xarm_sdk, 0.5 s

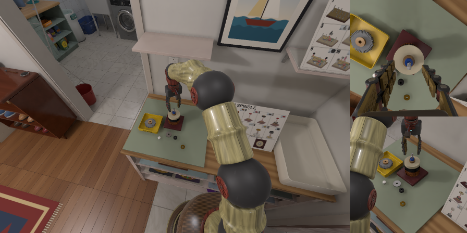R 694 230 1034, 1 -1 -100, 40 -92 1, 57. Camera 55 198 1769, 60 2 -80, 4 -100 0
arm.set_servo_cartesian([694.4, 230.1, 1034.5, 179.5, -0.3, 23.6])
arm.set_gripper_position(365)

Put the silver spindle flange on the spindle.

arm.set_servo_cartesian([617.7, 254.2, 1035.5, 179.6, -0.1, 23.5])
